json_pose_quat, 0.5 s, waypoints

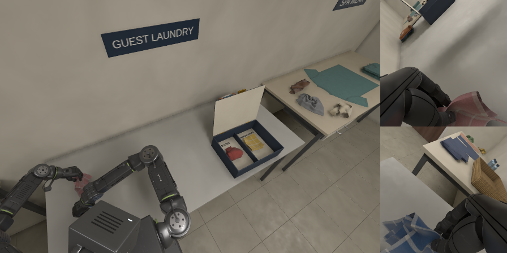R 363 165 141, 0 2 -100, 3 100 2, 0, tips 12 28 104, 19 40 105, 4 42 106, -11 38 102, -23 61 92. L 570 173 142, 0 -1 -100, -2 100 -1, 0, tips 12 -30 104, 18 -44 106, 4 -41 106, -10 -39 103, -23 -39 92. Base. Camera -49 -157 1116, 54 -33 -77, -47 -88 5
{"right": {"position": [0.363, 0.165, 0.141], "rotation": [0.001, -0.014, -1.000, -0.008], "gripper": 0.000, "thumb": [0.012, 0.028, 0.104], "index": [0.019, 0.040, 0.105], "middle": [0.004, 0.042, 0.106], "ring": [-0.011, 0.038, 0.102], "little": [-0.023, 0.061, 0.092]}, "left": {"position": [0.570, 0.173, 0.142], "rotation": [0.001, -0.012, 1.000, -0.006], "gripper": 0.000, "thumb": [0.012, -0.030, 0.104], "index": [0.018, -0.044, 0.106], "middle": [0.004, -0.041, 0.106], "ring": [-0.010, -0.039, 0.103], "little": [-0.023, -0.039, 0.092]}, "base": [0.000, 0.000, 0.000]}

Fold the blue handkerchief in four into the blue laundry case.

{"right": {"position": [0.372, 0.131, 0.172], "rotation": [0.001, -0.125, -0.992, -0.010], "thumb": [0.013, 0.039, 0.101], "index": [0.017, 0.033, 0.102], "middle": [0.004, 0.038, 0.104], "ring": [-0.011, 0.039, 0.102], "little": [-0.023, 0.062, 0.091]}, "left": {"position": [0.558, 0.192, 0.173], "rotation": [0.003, -0.123, 0.992, -0.011], "thumb": [0.014, -0.042, 0.100], "index": [0.017, -0.037, 0.103], "middle": [0.004, -0.038, 0.104], "ring": [-0.010, -0.039, 0.102]}}
